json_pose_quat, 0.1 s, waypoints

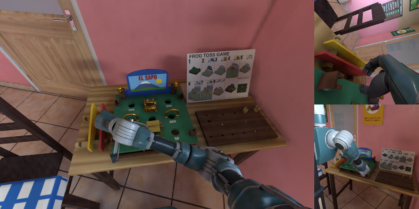R 506 158 123, 62 0 -79, 29 93 23, 29, tips 15 25 124, 24 69 125, 6 69 126, -10 40 66, -21 39 59. Base. Head -8 50. Camera 129 -12 672, 64 -9 -77, -14 -99 0
{"arm": {"position": [0.506, 0.158, 0.123], "rotation": [0.319, 0.179, 0.929, 0.061], "gripper": 0.029, "thumb": [0.015, 0.025, 0.124], "index": [0.024, 0.069, 0.125], "middle": [0.006, 0.069, 0.126], "ring": [-0.010, 0.040, 0.066], "little": [-0.021, 0.039, 0.059]}, "base": [0.000, 0.000, 0.000], "head": [-0.139, 0.872]}

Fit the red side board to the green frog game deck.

{"arm": {"position": [0.532, 0.195, 0.117], "rotation": [0.315, 0.069, 0.946, 0.025], "index": [0.024, 0.068, 0.125]}, "base": [-0.001, 0.000, 0.000], "head": [-0.148, 0.873]}
